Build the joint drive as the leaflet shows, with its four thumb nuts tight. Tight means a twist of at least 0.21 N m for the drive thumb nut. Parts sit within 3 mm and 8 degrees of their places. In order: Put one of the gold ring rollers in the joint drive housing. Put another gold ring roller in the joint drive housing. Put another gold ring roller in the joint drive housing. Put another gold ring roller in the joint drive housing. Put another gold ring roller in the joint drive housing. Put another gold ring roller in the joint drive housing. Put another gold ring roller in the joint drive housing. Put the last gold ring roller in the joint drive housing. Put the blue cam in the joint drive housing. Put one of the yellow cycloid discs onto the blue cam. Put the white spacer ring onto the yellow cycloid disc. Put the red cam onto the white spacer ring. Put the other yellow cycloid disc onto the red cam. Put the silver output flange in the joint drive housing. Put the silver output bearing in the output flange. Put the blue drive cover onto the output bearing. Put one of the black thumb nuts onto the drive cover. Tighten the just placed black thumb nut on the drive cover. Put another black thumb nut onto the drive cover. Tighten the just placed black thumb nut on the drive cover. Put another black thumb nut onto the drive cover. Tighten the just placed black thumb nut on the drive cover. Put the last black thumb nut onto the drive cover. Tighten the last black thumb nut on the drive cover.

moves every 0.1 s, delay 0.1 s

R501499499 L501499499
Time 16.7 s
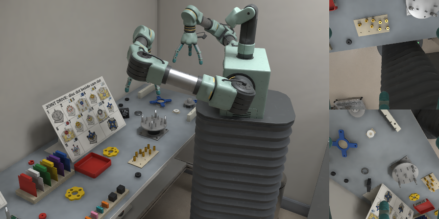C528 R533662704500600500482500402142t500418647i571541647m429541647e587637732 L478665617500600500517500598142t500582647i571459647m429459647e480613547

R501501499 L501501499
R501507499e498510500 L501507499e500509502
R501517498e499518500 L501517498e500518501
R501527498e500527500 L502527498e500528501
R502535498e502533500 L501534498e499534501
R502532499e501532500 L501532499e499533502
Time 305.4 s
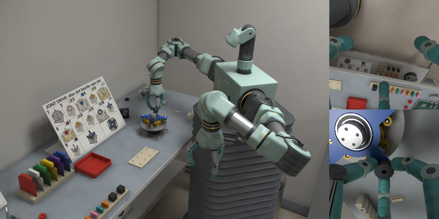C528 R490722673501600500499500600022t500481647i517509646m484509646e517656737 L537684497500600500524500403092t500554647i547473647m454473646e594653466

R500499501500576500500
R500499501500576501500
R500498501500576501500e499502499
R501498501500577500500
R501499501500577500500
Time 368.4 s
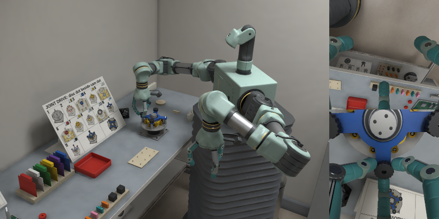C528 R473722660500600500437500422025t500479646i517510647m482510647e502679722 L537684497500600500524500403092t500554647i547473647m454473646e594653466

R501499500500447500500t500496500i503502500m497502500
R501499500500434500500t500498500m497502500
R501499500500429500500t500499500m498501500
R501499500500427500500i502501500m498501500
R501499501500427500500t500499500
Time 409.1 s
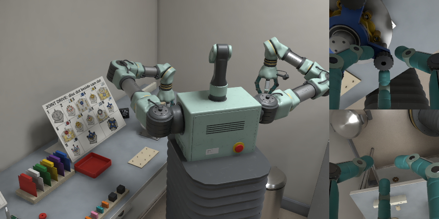C528 R625684643500600500403500474035t500475646i522512646m478513646e678655608 L503721655500600500553500585034t500526647i522487646m478488647e449646612

L500499499501425500500
L499499499500425500500e499515502
L499499499500425500500
L499499499500424500500
L499499498501424500500
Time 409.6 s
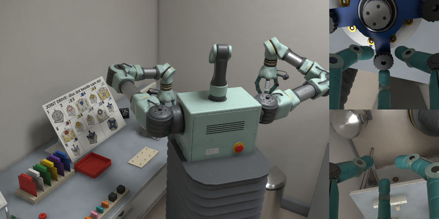C528 R625684643500600500403500474035t500475646i522512646m478513646e678655608 L503721655500600500464500593034t500526647i522487646m478488647e448650612

L500499499501424500500
L500499498501425500500
L500499499500425500500
L499499499500425500500
L499499499500425500500
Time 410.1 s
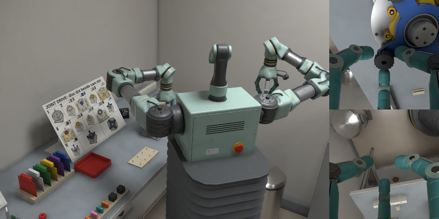C528 R625684643500600500403500474035t500475646i522512646m478513646e678655608 L503722655499600500401500517034t500526647i522487646m478488647e447656612

L499498498501425500500
L500499498501428500500t500496500i497502500m504502500
L500499498501447500500t500495500i496502500m505503500
L500499499500468500500t500495500i496502500m505503500
Lt500495500i496502500m505503500
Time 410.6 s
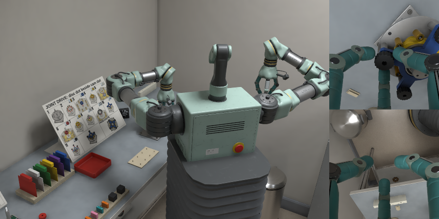C528 R625684643500600500403500474035t500475646i522512646m478513646e678655608 L503722655500600500428500431028t500522647i519489647m481489647e447662612

Lt500499500i496503500m505503500
Li498501500m501500499
Lt500495498i496502498m505503497
L499499498t500491497i492504496m509505495
Lt500489495i489506494m512507493
L499499498500513500500m512507494
L500499499500535500500t500491496
